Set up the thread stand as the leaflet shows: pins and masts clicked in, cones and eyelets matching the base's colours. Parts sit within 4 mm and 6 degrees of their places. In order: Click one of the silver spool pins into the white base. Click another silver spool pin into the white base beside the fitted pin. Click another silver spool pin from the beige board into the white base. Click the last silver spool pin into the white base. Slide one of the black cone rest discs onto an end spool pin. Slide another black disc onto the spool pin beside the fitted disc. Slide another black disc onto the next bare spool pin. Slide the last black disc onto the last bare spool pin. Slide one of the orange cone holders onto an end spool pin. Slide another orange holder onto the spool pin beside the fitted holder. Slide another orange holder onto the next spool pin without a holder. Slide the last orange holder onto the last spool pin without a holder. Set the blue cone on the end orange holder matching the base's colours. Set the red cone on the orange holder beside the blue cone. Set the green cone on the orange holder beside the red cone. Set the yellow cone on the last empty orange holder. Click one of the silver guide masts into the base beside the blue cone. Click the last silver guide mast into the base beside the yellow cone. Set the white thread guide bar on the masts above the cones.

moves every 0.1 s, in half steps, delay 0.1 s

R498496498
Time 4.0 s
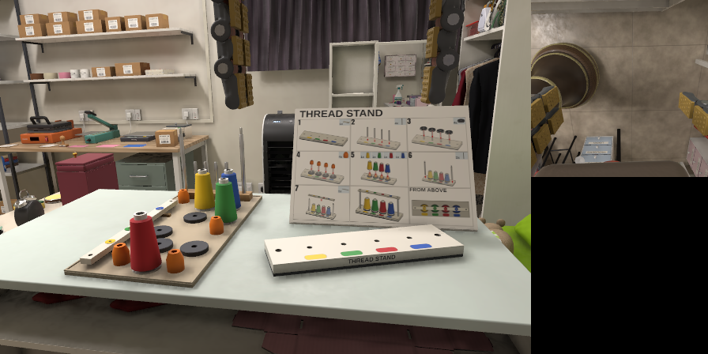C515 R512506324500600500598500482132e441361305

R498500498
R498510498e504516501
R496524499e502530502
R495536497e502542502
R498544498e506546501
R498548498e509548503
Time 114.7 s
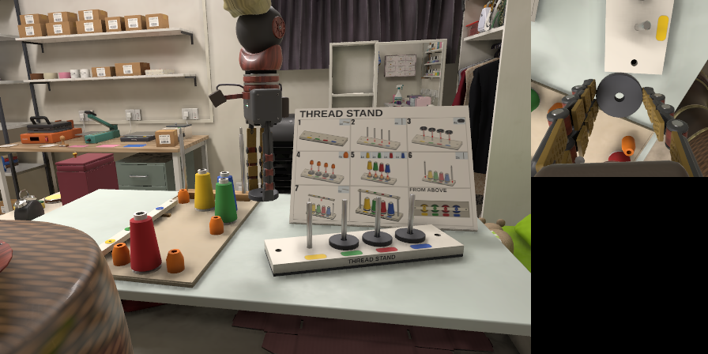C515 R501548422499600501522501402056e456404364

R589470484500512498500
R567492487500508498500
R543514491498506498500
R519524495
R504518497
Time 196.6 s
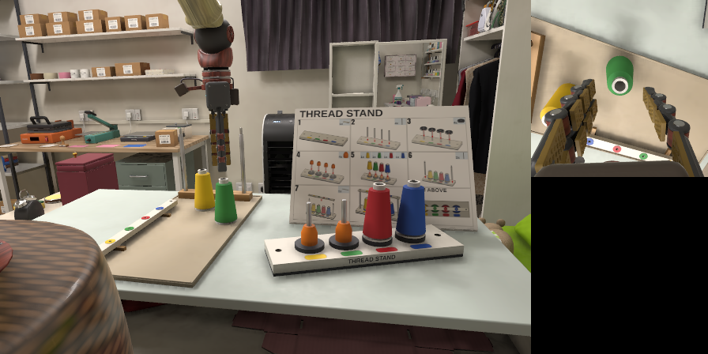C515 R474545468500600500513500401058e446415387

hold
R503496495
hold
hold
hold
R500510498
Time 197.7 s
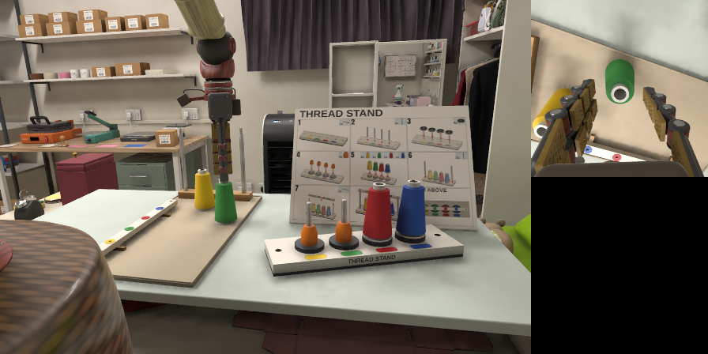C515 R474552469500600500513500401058e447418390

R499530496
R500522498
R500510500
hold
hold
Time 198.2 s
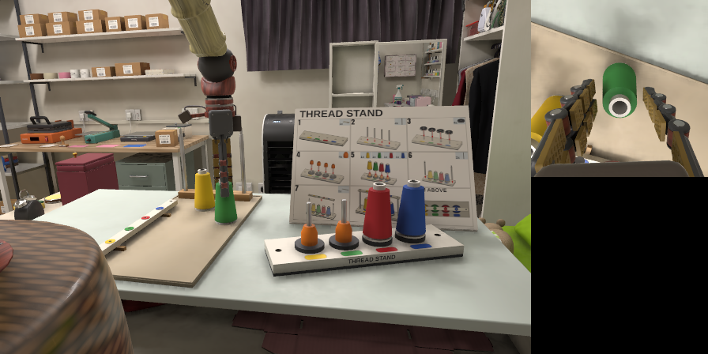C515 R474561468500600500513500401058e448423393

R499496496500500500479
hold
hold
hold
hold
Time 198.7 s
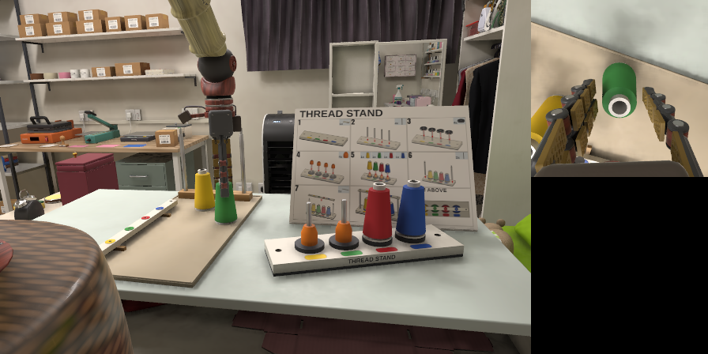C515 R474561468500600500513500401054e448422393

hold
hold
hold
hold
R500498498500500500495
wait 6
R504478497
R509456492
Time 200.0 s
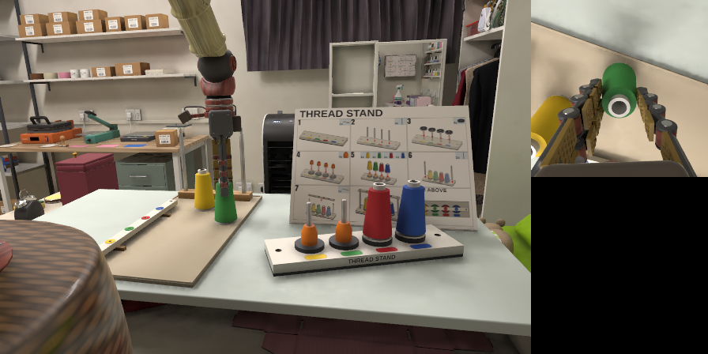C515 R474561468500600500513500401041e448423393

R527442479
R548442458
R566446445
R579452439500500500500
R583458436
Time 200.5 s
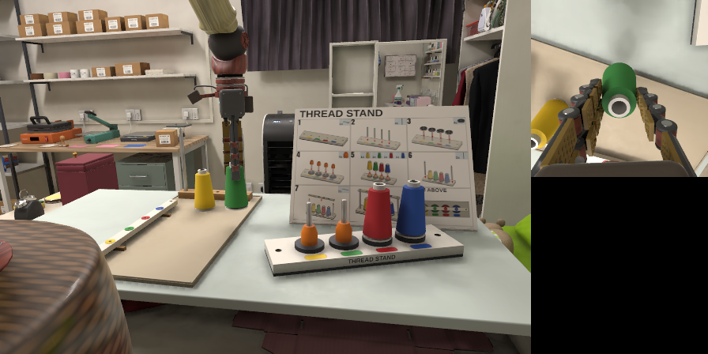C515 R483548461500600500513500401041e451414384

R581460436
R579458437
R579456437
R581456436
R581458434
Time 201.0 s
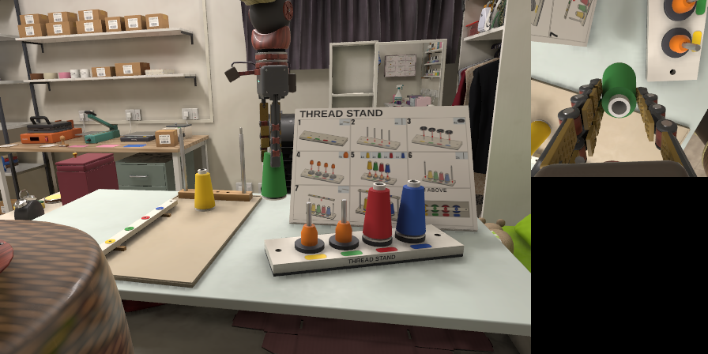C515 R506537444499600501513501401041e458407372

R581458436
R579458437
R576460441
R568468444
R550492458
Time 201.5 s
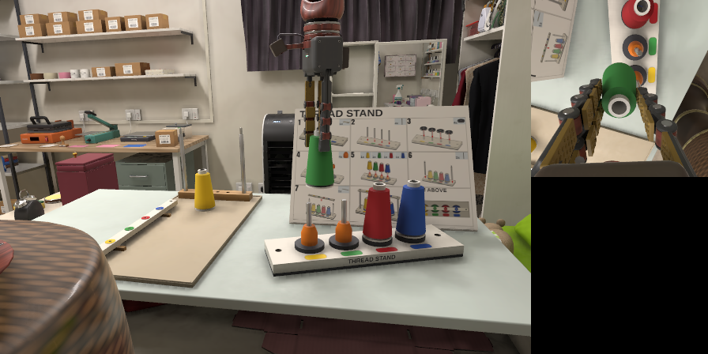C515 R528527427499600500513500401041e465404362

R532514473
R514522486
R503516495
R497508496
hold
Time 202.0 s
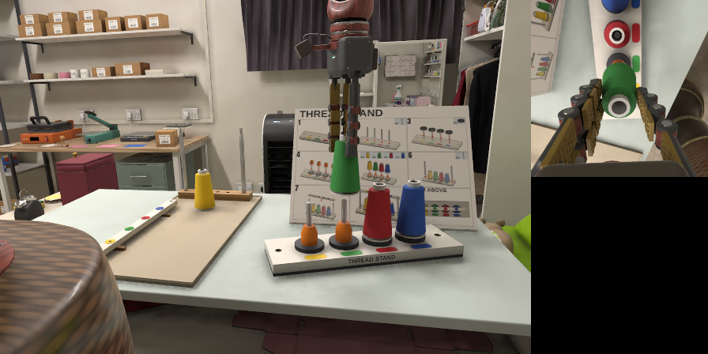C515 R536530421500600500513500401041e470406360

hold
hold
hold
hold
R496496501
R494496501
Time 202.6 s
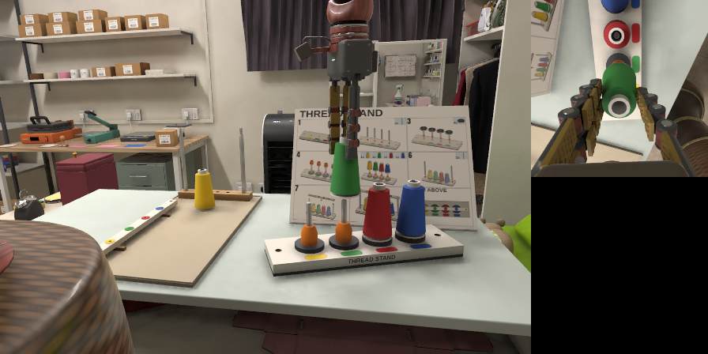C515 R536531420500600500513500401041e470406360

hold
hold
hold
R500512498
R500532498
R499552496
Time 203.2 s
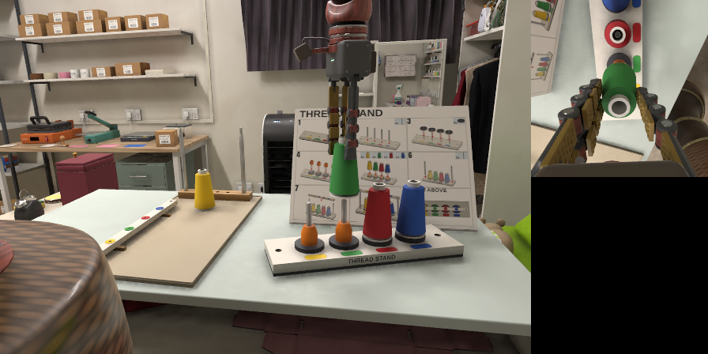C515 R536532421500600500513500401041e470406361

R500558498
R498552498
R496540499
R495532497
R495532497
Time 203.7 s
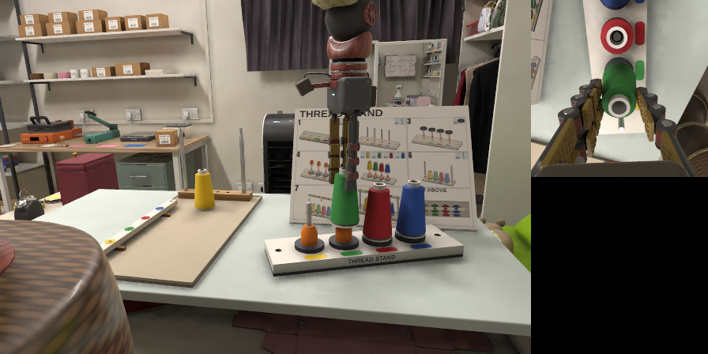C515 R536546421500600500513500401041e475413365

R498528498
R498524498
R498512498
hold
hold
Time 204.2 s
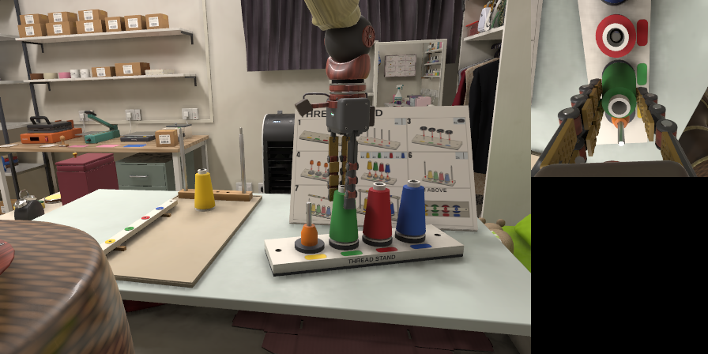C515 R536554421500600500513500401041e477416367

R498496498500500500517
hold
hold
hold
hold
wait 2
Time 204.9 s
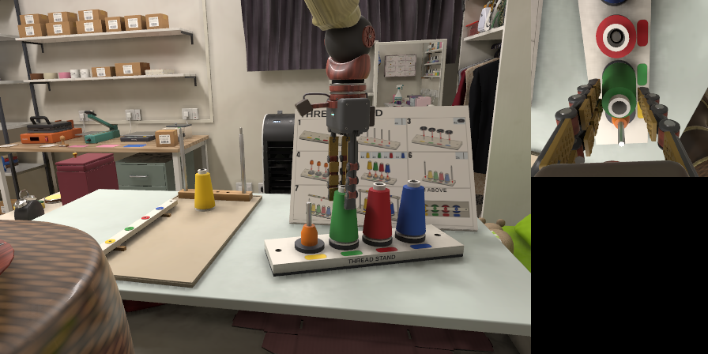C515 R536554421500600500513500401048e477416367

hold
R498494498
R498478498
R494458501
R485432508
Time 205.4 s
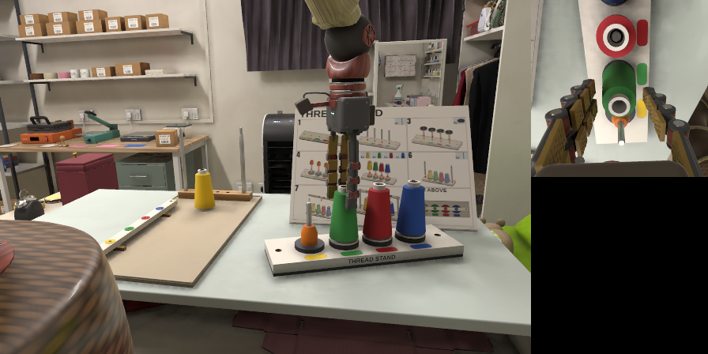C515 R536553421500600500513500401058e477416367

R473418519
R456424540
R438446557
R428472566
R424490571
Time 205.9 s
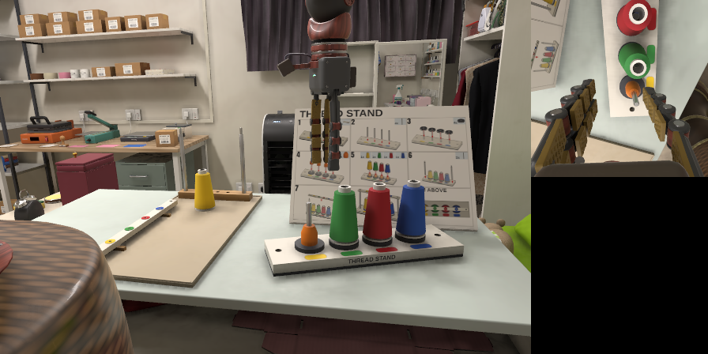C515 R527536429500600500513500401058e467408366

R422500569
R422500569
R420498568
R420500568
R420500570
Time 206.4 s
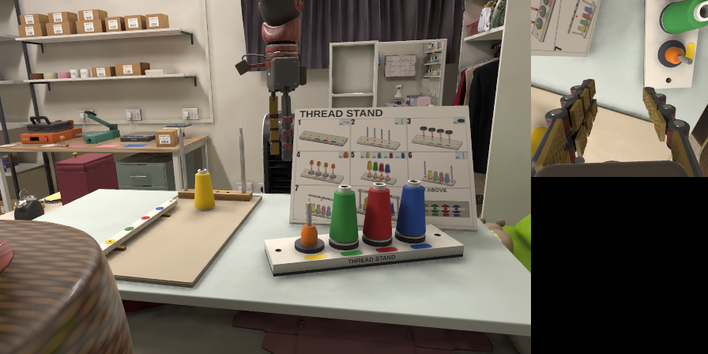C515 R507535448500600499513499401058e459409374

R422500569
R422500569
R422500569
R422500569
R422502569
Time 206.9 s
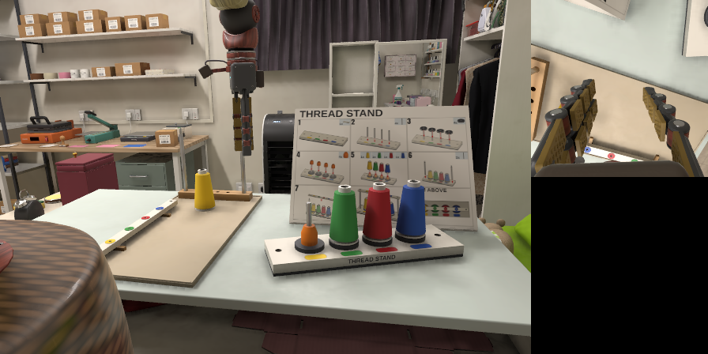C515 R486536468500600499513499401058e450413385

R422500569
R422500569
R426502567
R433508561
R450522544
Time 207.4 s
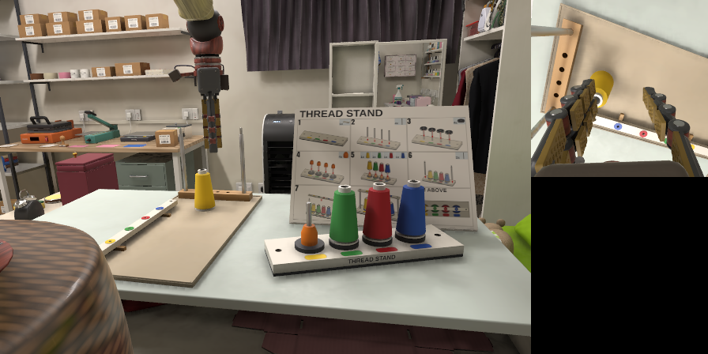C515 R465538487500600499513499401058e442420396

R470536525
R487530510
R498518500
R501506496
hold
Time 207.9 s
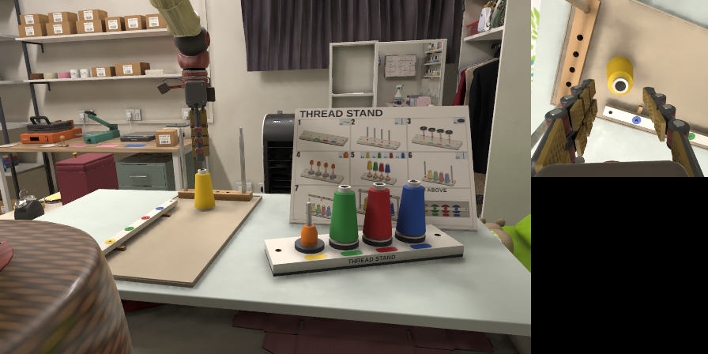C515 R457545495500600500513500401058e438427403

hold
hold
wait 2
R504496497
R506496497
hold
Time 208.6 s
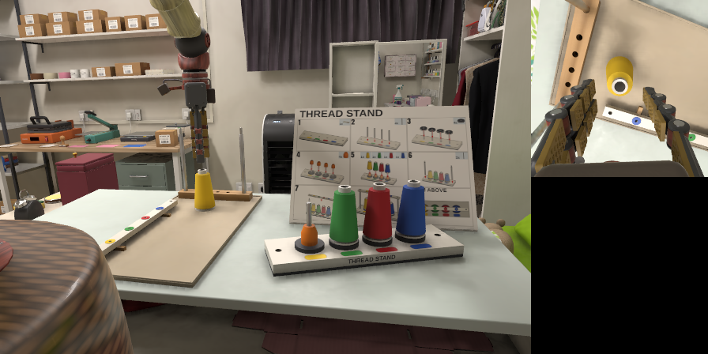C515 R457545494500600500513500401058e439427403

hold
R501496496
hold
R501502496
R500514498
